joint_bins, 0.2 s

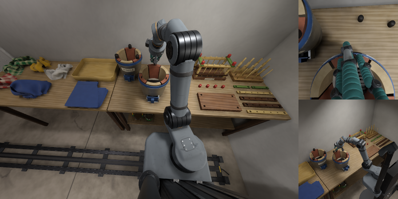R joints -19 3 16 93 -19 47 -32, 689 171 248, 50 7 -86, 58 -77 27, 34. Torso joints 644. Base. Camera 10 173 724, 54 3 -84, 6 -100 0

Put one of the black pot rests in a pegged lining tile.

128 128 129 131 129 123 130 3 128 128 128 128
